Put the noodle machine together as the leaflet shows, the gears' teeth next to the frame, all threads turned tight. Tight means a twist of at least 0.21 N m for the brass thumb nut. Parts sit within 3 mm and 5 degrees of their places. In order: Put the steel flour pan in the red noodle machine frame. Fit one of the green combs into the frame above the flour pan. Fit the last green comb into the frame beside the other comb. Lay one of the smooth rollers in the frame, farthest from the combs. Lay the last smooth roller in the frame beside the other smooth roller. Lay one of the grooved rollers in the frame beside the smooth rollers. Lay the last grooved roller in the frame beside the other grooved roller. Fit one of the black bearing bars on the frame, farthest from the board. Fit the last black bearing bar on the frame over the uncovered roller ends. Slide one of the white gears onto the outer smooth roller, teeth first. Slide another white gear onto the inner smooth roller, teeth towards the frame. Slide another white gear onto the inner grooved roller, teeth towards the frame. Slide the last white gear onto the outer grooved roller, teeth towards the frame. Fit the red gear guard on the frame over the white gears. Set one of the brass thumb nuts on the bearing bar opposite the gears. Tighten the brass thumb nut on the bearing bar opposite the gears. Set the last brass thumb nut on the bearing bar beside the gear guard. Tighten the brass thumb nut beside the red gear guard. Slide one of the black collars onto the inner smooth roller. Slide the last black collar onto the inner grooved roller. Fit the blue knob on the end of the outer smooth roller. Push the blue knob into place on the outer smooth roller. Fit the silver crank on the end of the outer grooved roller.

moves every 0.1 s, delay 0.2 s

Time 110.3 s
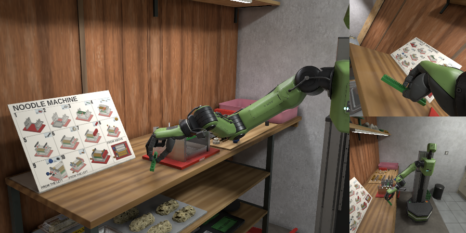C512 R483597532462592505408462505007t515536624i523558625m506558625r490543556e561585589

R500516501
R500512500500499500500
R500507500500499500500
hold
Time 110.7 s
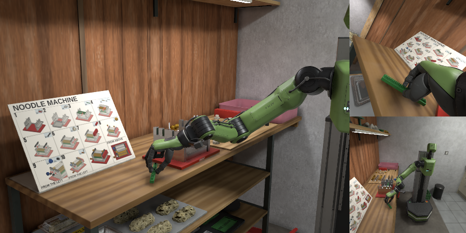C512 R483608532467594504406466505007t515536624i523558625m506558625r490543556e563588589

hold
Rt501510496i499495498m500495498
Rt499500500i500499500m500499500
Rt500498500i500501500m500502500
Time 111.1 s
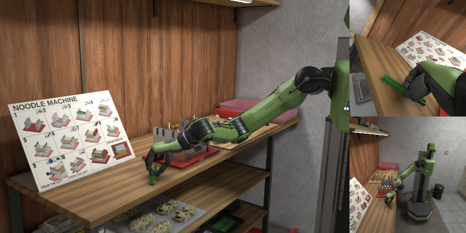C512 R483610532467594504406467504007t515536624i523558625m506559625r490543556e564588590

Rt500498500i500503500m500503500
Rt500497500i500504500m500504500
Rt500493500i500507500m500506500r500499502
Rt501492500m500504500r500499505
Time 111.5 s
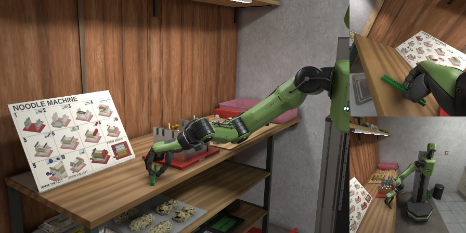C512 R483610532467594504406467504011t514534624i524560626m506561625r490543556e564588590

Rt501491501i500503500r500499505
Rt501492501m500501500r500499506
Rr500499505
Rt500493501r500499504
